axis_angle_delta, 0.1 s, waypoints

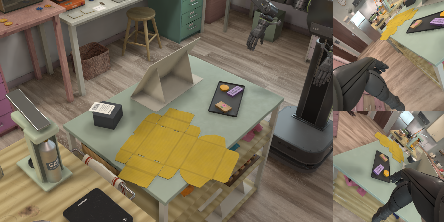R 454 -248 997, 0 0 -100, 100 0 0, 81, tips 13 -10 103, 18 89 104, 3 90 105, -11 90 102, -24 88 86. L 484 154 972, 0 0 -100, -100 0 0, 81, tips 13 10 103, 18 -89 104, 3 -90 105, -11 -90 102, -24 -88 86. Base. Camera 2189 671 2027, -57 -53 -62, -69 73 1

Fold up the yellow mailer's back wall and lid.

right position: 0.1 0.2 0.0; rotation: -1.00 -0.05 0.03 0.2
left position: 0.1 0.2 -0.1; rotation: -1.00 0.01 0.04 0.2
base: 1.1 3.6 -2.9
